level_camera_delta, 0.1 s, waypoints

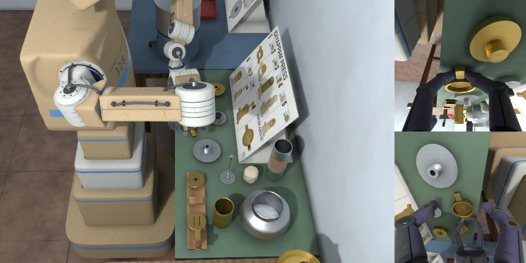R 5 1128 850, 11 97 23, -99 10 3, 80, tips 0 -48 146, 0 48 147. L -11 1204 982, 17 86 -48, 94 0 33, 12, tips 0 15 145, 0 -14 146. Base. Camera 1219, 2 80 59, 100 -3 0

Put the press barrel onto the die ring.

R499495443492469496501t500500500i500501500 L499502500500500500488t500484493i500523489 B500500500
